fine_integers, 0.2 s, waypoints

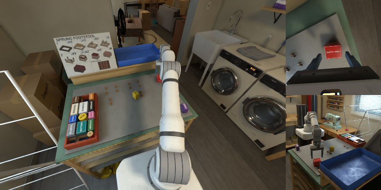R 756 -284 102, 1 0 -100, -31 -95 0, 79. Base. Camera 0 126 715, 65 -20 -73, -30 -95 0
75569,-28387,10180,31019,-4972,154,7919,0,0,0

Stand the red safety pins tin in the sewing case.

75621,-28292,8947,31018,-4976,158,7919,19,1,-2
